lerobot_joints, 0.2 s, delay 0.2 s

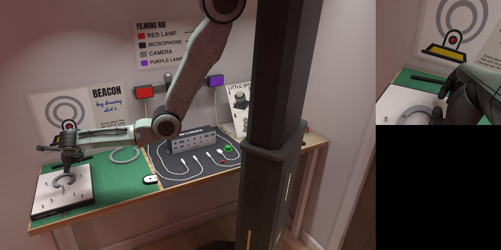R joints -41 21 67 -43 -71 99, 636 303 872, 28 16 -95, 71 -70 9, 8, tips 22 37 129, 24 76 130, 8 52 89, -13 48 79. Torso joints 777. Base. Camera -313 674 1493, 55 -70 -45, -80 -60 -3
{"j1.pos": -40.8, "j2.pos": 20.6, "j3.pos": 67.0, "j4.pos": -43.3, "j5.pos": -70.8, "j6.pos": 99.2, "grip.pos": 7, "thumb_x.pos": 22.0, "thumb_y.pos": 37.0, "thumb_z.pos": 128.7, "index_x.pos": 23.5, "index_y.pos": 75.7, "index_z.pos": 130.3, "middle_x.pos": 8.1, "middle_y.pos": 52.5, "middle_z.pos": 88.9, "ring_x.pos": -13.4, "ring_y.pos": 48.5, "ring_z.pos": 79.0, "t1.pos": 776.6, "forward.pos": 0.0, "left.pos": 0.0, "turn_left.pos": 0.0}

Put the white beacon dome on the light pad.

{"j1.pos": -39.7, "j2.pos": 10.7, "j3.pos": 81.6, "j4.pos": -42.9, "j5.pos": -61.4, "j6.pos": 82.5, "grip.pos": 27, "thumb_x.pos": 21.0, "thumb_y.pos": 20.2, "thumb_z.pos": 133.2, "index_x.pos": 21.3, "index_y.pos": 91.9, "index_z.pos": 134.6, "middle_x.pos": 8.1, "middle_y.pos": 52.5, "middle_z.pos": 89.2, "ring_x.pos": -13.5, "ring_y.pos": 48.5, "ring_z.pos": 79.4, "t1.pos": 776.7, "forward.pos": 0.1, "left.pos": 0.0, "turn_left.pos": 0.0}
